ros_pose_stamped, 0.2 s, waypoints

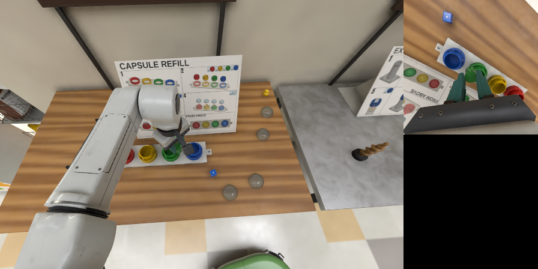R 741 204 113, 0 0 -100, -53 85 0, 27. Base. Head -15 62. Camera 504 178 608, 45 -12 -88, -26 -97 0
pose: {position: {x: 0.7408, y: 0.2038, z: 0.1127}, orientation: {x: 0.278, y: -0.961, z: 0.001, w: 0.000}}
gripper: {position: 0.0268}
base: {forward: 0.0000, left: 0.0000, turn_left: 0.000}
head: {pan: -0.262, tilt: 1.081}

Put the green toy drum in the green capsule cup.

pose: {position: {x: 0.7583, y: 0.2308, z: 0.1015}, orientation: {x: 0.294, y: -0.956, z: -0.001, w: 0.000}}
gripper: {position: 0.0207}
head: {pan: -0.262, tilt: 1.079}
